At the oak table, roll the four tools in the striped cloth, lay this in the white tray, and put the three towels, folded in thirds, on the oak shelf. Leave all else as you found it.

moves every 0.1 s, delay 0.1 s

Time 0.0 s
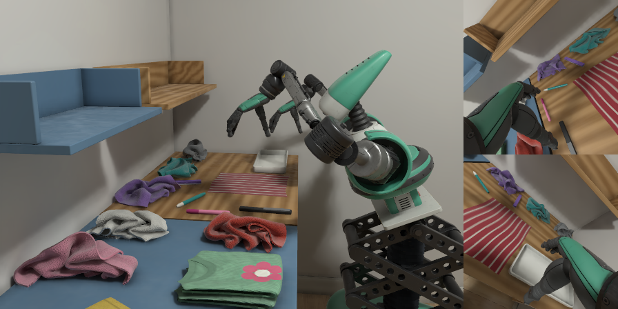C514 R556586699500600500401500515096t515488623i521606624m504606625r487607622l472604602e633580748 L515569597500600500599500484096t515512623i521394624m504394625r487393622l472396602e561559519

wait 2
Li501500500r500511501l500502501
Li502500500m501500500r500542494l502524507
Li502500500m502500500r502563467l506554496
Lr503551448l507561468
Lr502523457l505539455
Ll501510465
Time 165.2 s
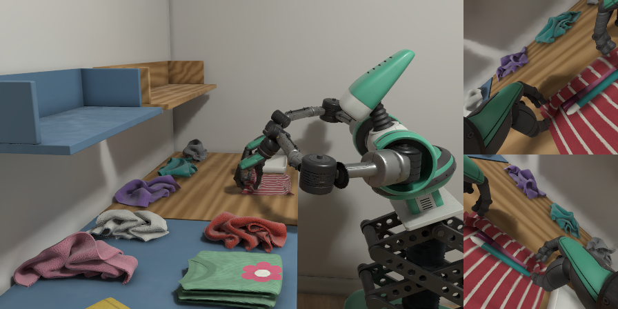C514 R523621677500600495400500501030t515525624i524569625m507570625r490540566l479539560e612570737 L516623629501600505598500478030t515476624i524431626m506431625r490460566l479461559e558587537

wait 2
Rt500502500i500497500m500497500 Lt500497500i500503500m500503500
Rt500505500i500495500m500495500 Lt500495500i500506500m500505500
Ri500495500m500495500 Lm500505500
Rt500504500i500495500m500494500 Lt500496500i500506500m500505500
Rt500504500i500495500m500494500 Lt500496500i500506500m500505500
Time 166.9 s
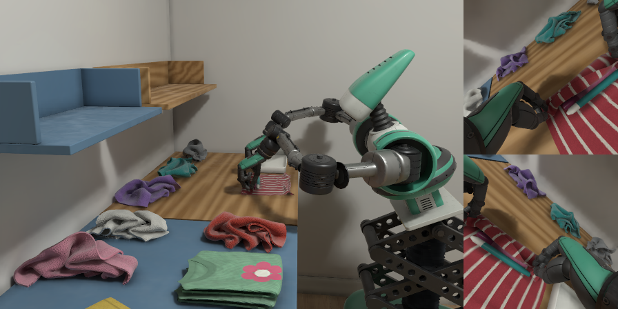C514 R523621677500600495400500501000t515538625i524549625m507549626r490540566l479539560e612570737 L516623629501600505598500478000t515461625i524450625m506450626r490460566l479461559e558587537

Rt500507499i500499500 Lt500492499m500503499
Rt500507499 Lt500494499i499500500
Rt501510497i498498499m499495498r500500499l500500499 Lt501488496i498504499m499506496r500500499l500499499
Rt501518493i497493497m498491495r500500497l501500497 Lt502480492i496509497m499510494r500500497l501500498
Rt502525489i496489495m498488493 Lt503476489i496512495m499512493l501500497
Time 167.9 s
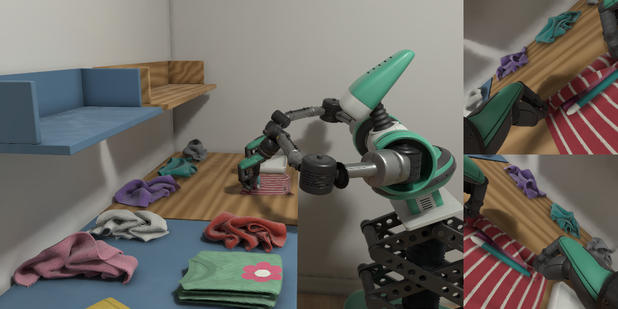C514 R523621677500600495400500501000t515544624i524549625m506547625r490540561l479539556e612570737 L516623629501600505598500478000t515457624i525450626m504453625r490460561l479461555e558587537

Rl500500498 Ll500499498
R501499500r500501498l500501498 L501498499r500499498l500499498
R501497501 L501496499r500499498
R502495501r499501499l500501499 L502493499l500499499
R503494501r499501499l500501499 L502491498r499499499
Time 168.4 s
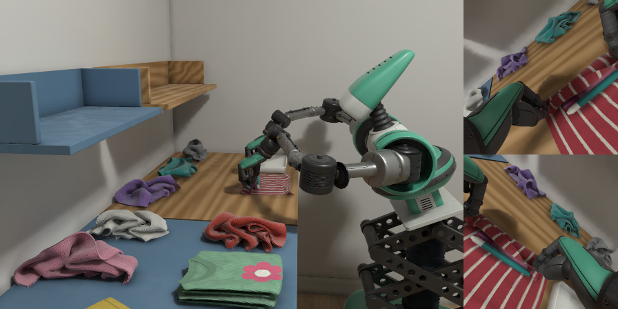C514 R523621677500600495400500501000t515544624i524549625m506547625r491540558l479540552e612570737 L516622628501600505598500478000t515457624i525450626m504453625r490459557l479460552e559587537

R503494501 L503491498r499499499l500499499
R504495501500500501500r500501499l500501499 L504492498501500501500
R505497501500500504500t502521491r500502499 L506494498501500503500r500499499
R507499501500500506500 L508497497501500506500
R509501500500500508500 L509499497502500508500
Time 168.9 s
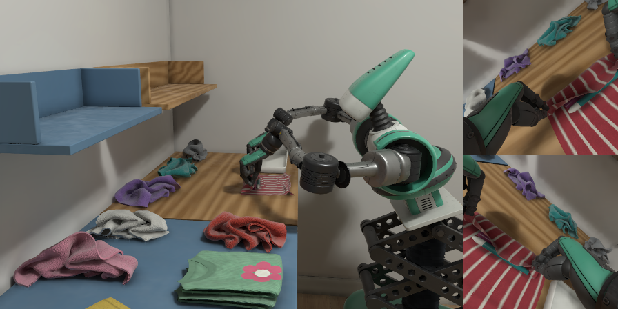C514 R525618678498600495400498501000t515544624i524549625m506547625r490542556l478542551e614570738 L518619628499600506598502478000t515457624i525450626m504453625r490458556l478458551e559585536

R510503500500500509500 L510501497502500509500
R510505500501500510500 L510503497502500509500
R509505500500500509500 L510505498502500508500
R507506499500500508500 L509507499501500507500
R506507499500500507500 L508507499501500507500
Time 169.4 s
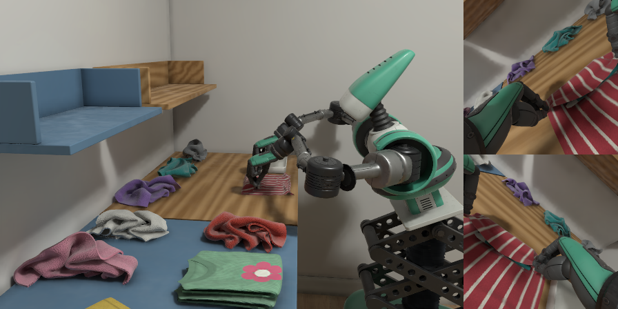C514 R529620678482598495402482501000t516544624i524549625m506547625r490543556l478542551e622574742 L522620626484598509596518479000t515457624i525450626m504453625r490457556l478458551e561587531

R506508499500500507500 L507507499501500507500
R506507500500500506500 L507507499501500506500e502502496
R505505500500500505500 L505505499501500505500
R504503499500500503500 L504503499501500504500
R502502499
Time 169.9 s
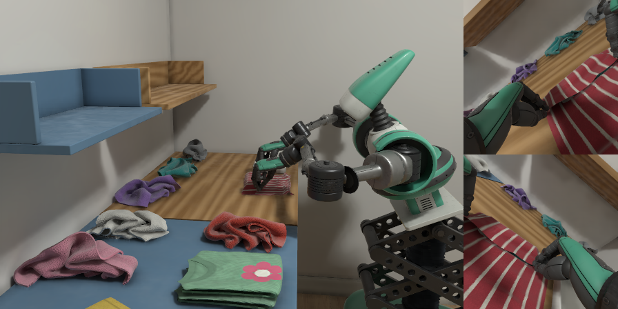C514 R531623678470595495404470501000t516544624i524549625m506547625r490543556l478542551e626578744 L525623626472595511593529479000t515457624i525450626m504453625r490457556l478458551e562589529

L501501500
hold
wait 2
Ri496490496m499490494 Lt502479491i496511495
R501501500t501512495i498496499m500497497r500499502l500499501 L501500500t501488495i497504498m501503497r500501502l500501501
Rt500494499i500507500m501511500r500499504l500499503 L501501500t500505499i500492500m502489499r500502506l501501503
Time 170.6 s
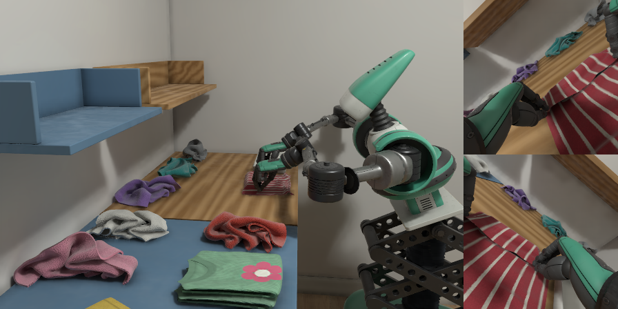C514 R532624677469595495405469501000t515545624i524549625m505547625r490543556l478542551e627578744 L526624626471595512593531479000t515456624i525450626m504453625r490457556l478458551e563590529

R502501500t500482500i501516500m501519501r500497507l501497506 L502501500t500517500i499486500m502480500r500503507l501502507
R502501500t499482500i501513499m500516500r500498507l501498507 L502501499t499521501i501487499m501478501r500501507l501501505
Ri499513500m500512500r500499505 Li499488499
Lt500506500i499494500m500495500r500500502l500500502
Rt500498500r500500502 Lt500501500r500500502
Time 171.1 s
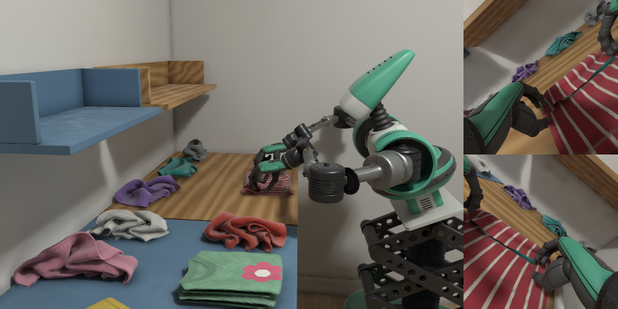C514 R532625677469595495405469501025t515527624i524566625m507567625r490540565l479539559e627579744 L526624626471595512593531479028t515475624i524433625m506431625r490460564l479460557e563590528

Ri500501500 Ll500500502
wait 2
R501498500 L501498500500500499500
R502495499500499499500 L502495500500501498500
R503489499500499496500 L503489501499502497500
R504485499500498494500 L504485501499502495500
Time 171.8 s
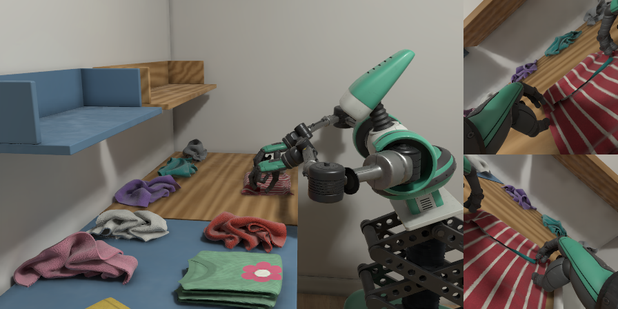C514 R533624677470595495405470501028t515525624i524568625m507569625r490540566l479539559e628579744 L527624626472595512593530479029t515475624i523432625m506431625r490460566l479460559e563590528

R507484499500497493500 L507484501498502493500
R510486499501497493500 L510486502498502493500
R516490499501496492500 L517490503498503493500
R522495498501495491500 L523494504497504492500e498490504
R526498498501494491500 L527497505497505491500
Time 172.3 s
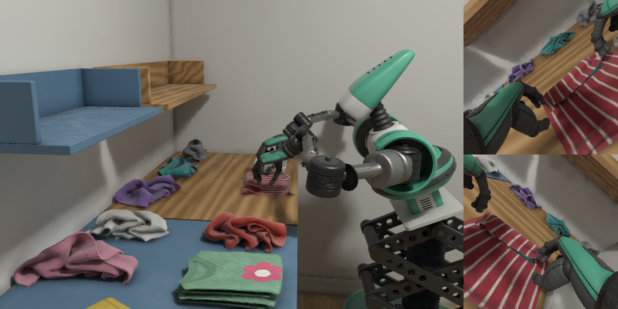C514 R538617677482598495402482496028t515525624i524568625m507569625r490540566l479539559e629575744 L532617626483598510595519474029t515475624i523432625m506431625r490460566l479460559e562586530

R527499499502494491500 L529497506497504492500
R526501499502494492500 L529500506497504492500
R524503498501495493500 L526502505497504493500
R518507498501497494500 L519507504498503495500
R512510499 L512511502498501497500
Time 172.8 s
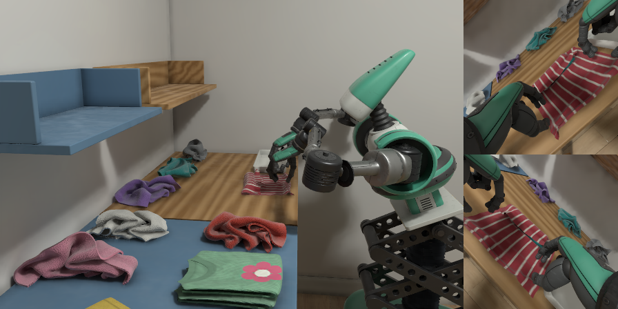C514 R551618676497600496401496485028t515525624i524568625m507569625r490540566l479539559e635577745 L547617629498600505594503466029t515475624i523432625m506431625r490460566l479460559e560583533

R506510500500499498500 L506511500
R503507500 L503507500500500499500
R501503500 L501503500
hold
R500500500
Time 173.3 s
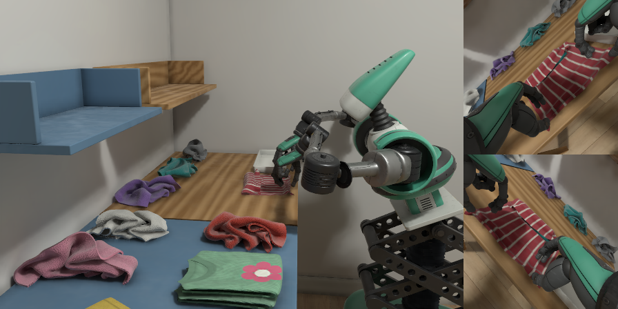C514 R555622676501600497401500484028t515525624i524568625m507569625r490540566l479539559e636578746 L551621629501600503594500465028t515475624i523432625m506431625r490460566l479460559e560585534

hold
L500500500
R501502499 L500502500
R501504499 L501504500
R502507499e500505502 L502506500
R502510499e501506502 L502509500
R503511499e501506501 L502510500
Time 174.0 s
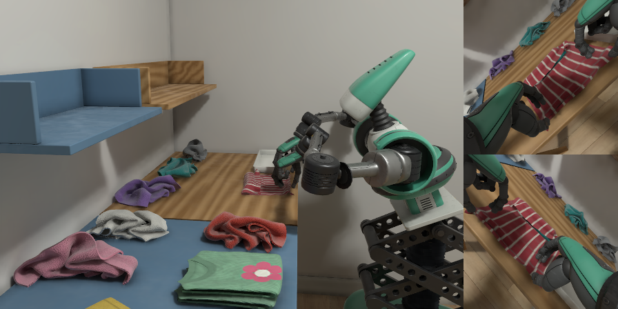C514 R555623676501600497401500484028t515525624i524568625m507569625r490540566l479539559e636579746 L551623629501600503594500465028t515475624i523432625m506431625r490460566l479460559e560586534

R503510499 L503509500e500501499
R503509499 L502507500
R501506499 L501505501
hold
hold
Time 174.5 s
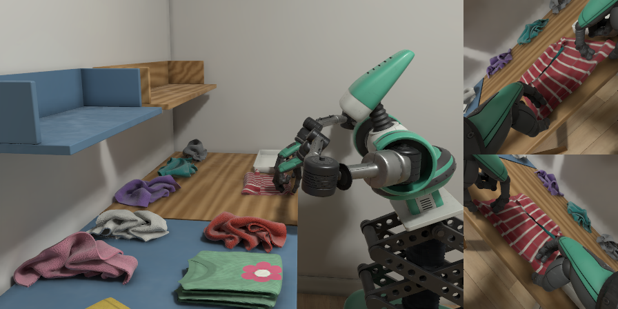C514 R557628675501600497401500484028t515525624i524568625m507568625r490540566l479539559e637581746 L552627629501600503594500465028t515475624i523432625m506431625r490460566l479460559e560587534

hold
R501501500i500501500m500500501 L501501500m500501501
R501502500
hold
L500502500
Rm499501501
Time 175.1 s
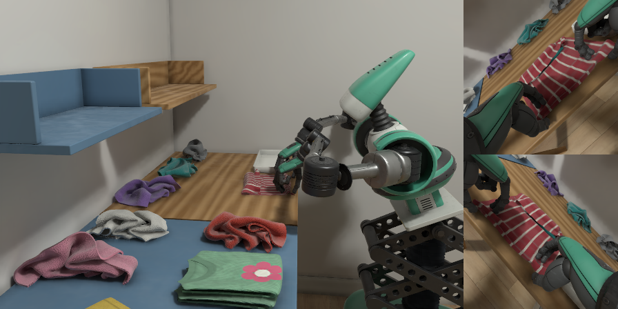C514 R557628675500600497401500484028t515525624i524568625m507568625r490540566l479539559e637581746 L552627629501600503594500465028t515475624i523432625m506432625r490460566l479460559e560588534

Lm500499500
Rt500502500i500498500m500498501 Lt500498500i500503500m500502500
Rt500504500i500496500m500496500 Lt500495500i500505500m500504500
Rt500504500i500495500m500496500
Rt500504500i500495500m500496500 Lt500495500i500505500m500504500
Rt500504500i500495500m500496500 Lt500496500i500505500m500504500
Rt500504500i500495500m500496500 Lt500495500i500505500m500504500
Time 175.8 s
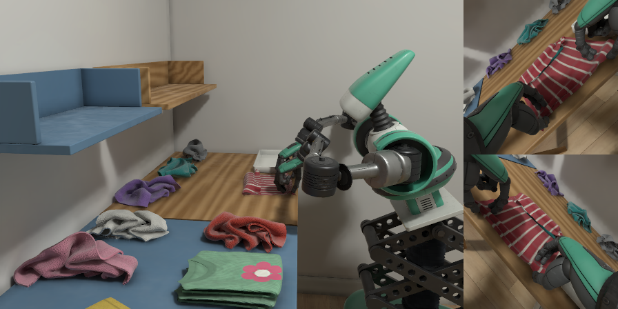C514 R557628675500600497401500484020t515528624i524563625m506563625r490540566l479539559e637581746 L552627630501600504594500465019t515471624i523437626m506437625r490460566l479460559e559588535

Rt500505500i500495500m500496500 Lt500495500i500506500m500504501
Rt500506500i500495500m500496501 Lt500494500i500506500m500504501
Rt500507500i500495500m500496501 Lt500494499i500506499m500505500
Rt500508499i500495500m500495500 Lt500494500i500507500m500505500
Rt500508499i500494500m500495500 Lt500495500i500506500m500505500
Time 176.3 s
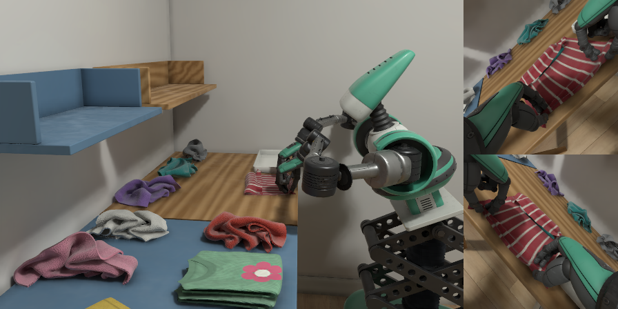C514 R557628675501600497401500484009t515532625i524555626m506557626r490540566l479539559e637581746 L552627630501600504594500465004t515464624i524445626m506444625r490460566l479460559e560588535

Rt500508499i500494500m500495500 Lt500495500i500506499m500505500
Ri500494499m500495500 Lt500494500i500506498m500505500
Rt500505500m500495500 Lt500492500m500505500
Rm500499500 Lt500494499i499502499m500501499
R500503501t501510497i498494498m500496498r500500499 Lt501487495i497506498m499505497r500500499
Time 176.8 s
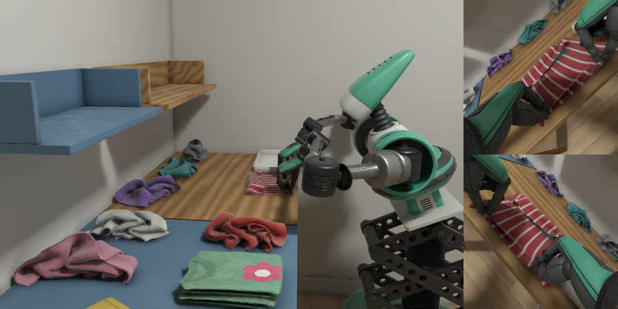C514 R557628675500600497401500484000t515538625i525549625m506551626r490540566l479539559e637581746 L552627630501600504594500465000t515461626i525449626m506449626r490460566l479460559e559588535

Rt502519493i496490496m499492496r500500497l500500498 Lt501477492i496512496m499511495r500500497l500500498
Rt503525490i495487495m499488494l501500497 Lt502472489i495515494m499514493l501500497
Rr500500497 Lr500500497
Rr500500497l501501497 Lr500500497l501499498
Rt502524490r500500497 Lm502509495r500500497l500500498
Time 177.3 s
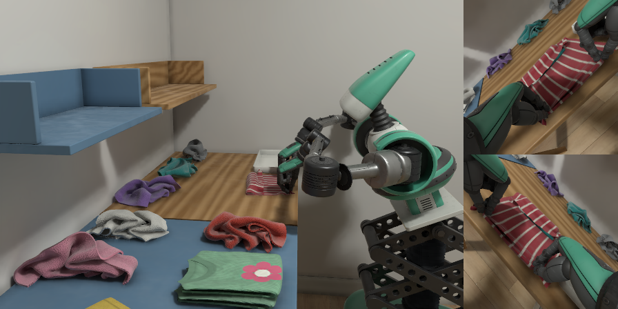C514 R557628675500600497401500484000t515539625i524549625m509550625r490540563l479539556e637581746 L552627630501600504594500465000t516460626i526450626m503453624r490460563l479460556e559588535

Rr500500497l500500498 Lr500500497l500500498
Rr500500497l500500498 Lr500500497l500500498
Rl500500498 L500502499l500499498
R500501500r500501498l500501498 L500501499r500499497l500499498
R499499501r500501498 L499499499l500499498
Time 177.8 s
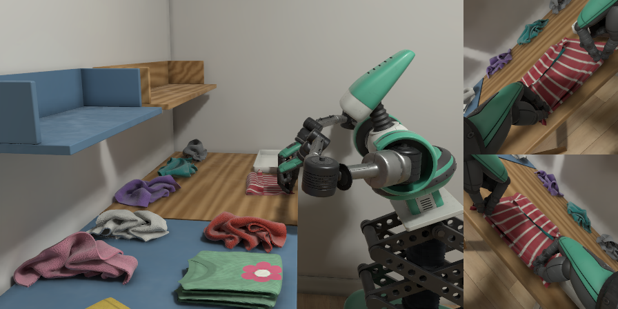C514 R557628675500600497401500484000t515539625i524549625m508550625r490540559l479540553e637581746 L552627630501600504594500465000t516460626i526450626m503454624r490460559l479459553e559588535

R499494501l500501499 L498494499
R498490501r499501499l500501499 L498490499r500499499l500499499
R498488501 L498488499
R499488501r500501499l500501499 L498488499r499498499
R498488502r500502499 L498488500
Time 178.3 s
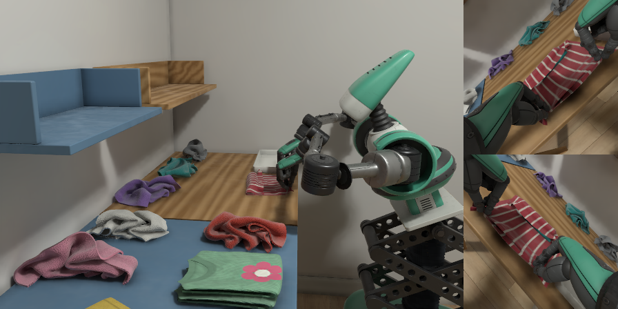C514 R556624675501600496401500484000t515539625i524549625m508550626r490541557l478541551e636580746 L551623629501600503594500465000t516460626i526450626m503454624r490458556l478458551e560586534

R498488502 L498489500
R499491501 L498492499
R499494501 L498494499
R499497501
L500499499
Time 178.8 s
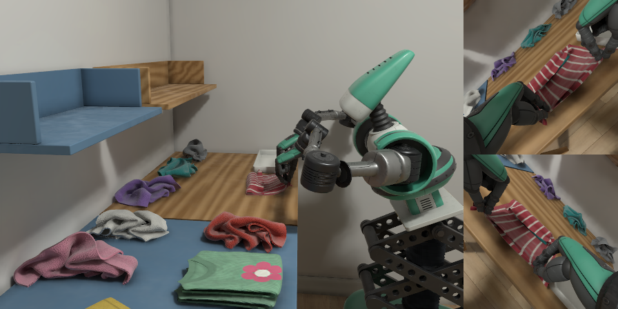C514 R555620676501600496401500484000t516539625i524549625m508550626r490543556l478542551e636578745 L550619629501600503594500465000t516460626i526450626m503454624r490457556l478458551e559584535

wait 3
R499499501t503527488i496486494m497488493 L499499499t502470487i494515494m502509495
R497497502501501499500t503528487 L497497500499500499500t502469487
R494493502501501498500i496485493m499487493 L493493500499499498500m501510494
R490490503501501496500m503490495 L490490501499499496500
R488488503500502495500 L488488501498499495500m498512493
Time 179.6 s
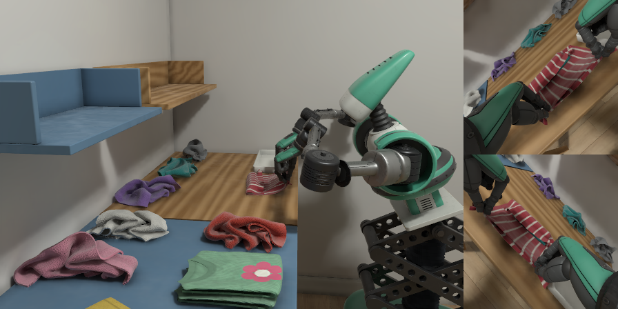C514 R554618676502600497401501485000t514540625i522550625m503547624r490543556l478542551e634577745 L549617630503600503594499466000t518459626i528450626m507453625r490457556l478458551e559584536

R486487503501502495500i493487494 L486487501498498495500
R485487503501501495500 L485488502498498495500e498493506
R485488503501501494500e481491493 L484489502498499495500e499491505
R484490502501500494500 L484490502498500495500e498494507
R483491502501500494500 L483491502498500494500e497498509
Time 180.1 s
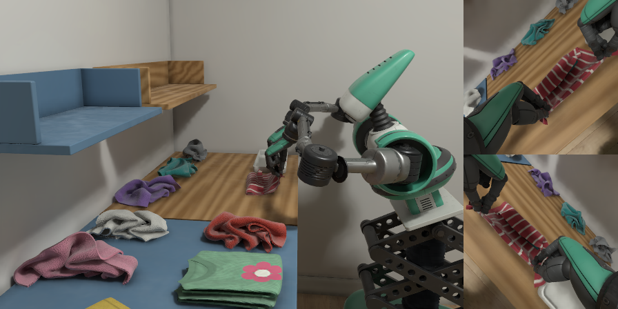C514 R547612678512599498401511487000t517542624i527549625m503543623r490543556l478542551e625571742 L542611631512599500594489468000t518459626i528450626m506453625r490457556l478458551e558580539

R482492503501500494500 L482493502498500494500e497498509
R482492503501500494500 L482493502498500494500
R483495503501500493500 L482495502498500494500
R482497503501500493500 L481497502498500494500
R481500503501500494500 L480500502498500495500
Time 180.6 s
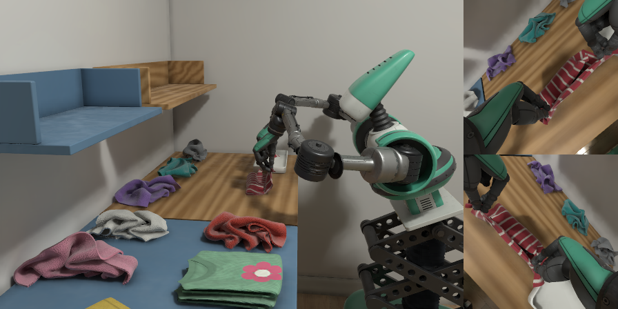C514 R539608679522598500403522487000t517542624i527549625m503543623r490543556l478542551e615566737 L534607632522597496592478469000t518459626i528450626m506453625r490457556l478458551e557579544

R481501503501500495500 L480501502498500495500
R481503504500500495500 L481503502498500495500
R482505504500500496500 L482505502499500496500
R482507504501500496500 L482507502499500497500
R483508503501500497500 L482508502499499497500
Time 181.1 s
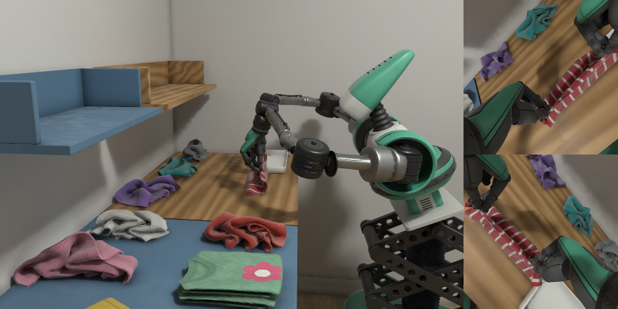C514 R528609680533594501406533488000t517543624i527549625m503543623r490543556l478542551e605563731 L524608633532594493589467469000t518459626i528450626m506453625r490457556l478458551e555579551

R483508503501500498500 L483509502499500498500
R484510503500500498500 L483510501499500499500
R485511503 L485511501499500499500
R486513503 L486512501
R488513503 L487513501e500501504
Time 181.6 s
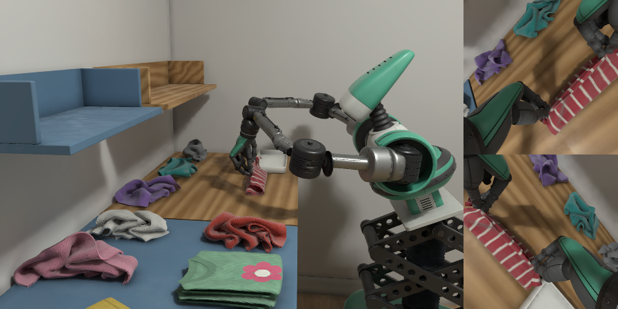C514 R520613681538593501408537488000t517543624i527549625m503543623r490543556l478542551e598564726 L515612635537593492588463470000t518459626i528450626m506453625r490457556l478458551e554581556

R489512503 L489512501
R492509503 L492508500
R496506503 L495505500
R498502502 L497502500
L499501499
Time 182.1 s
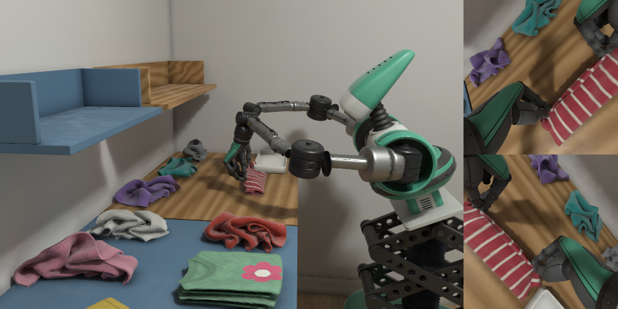C514 R515618682538593501408537488000t517543624i528549625m503543623r490543556l478542551e595566723 L510617635537593491588462470000t518459626i528450626m506453625r490457556l478458551e554582559

hold
hold
R500501501 L499501499
R499502501 L498502500500500501500
R497504502500500502500 L497503500500500502500
R495505502500500503500 L495505500500500503500
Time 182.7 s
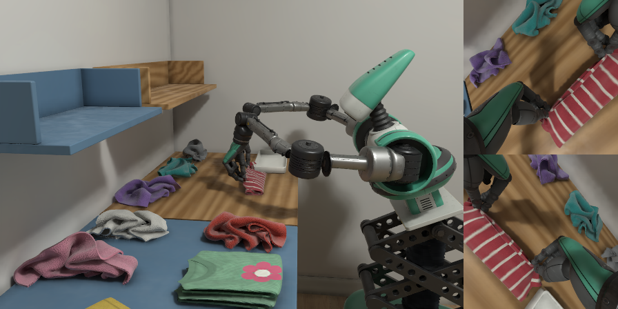C514 R514618682537593501408537488000t517543624i528549625m503543623r490543556l478542551e595566723 L509617636536593492588463470000t518459626i528450626m506453625r490457556l478458551e554582559

R495506502500500503500 L494506500501500503500
R494506502500500503500 L493507500501500504500
R494507502500500504500e501506503 L494507499501500504500
R494508503500500505500e503507505 L494507499501500504500
R496508503499501506500e504508507 L495508500502500505500
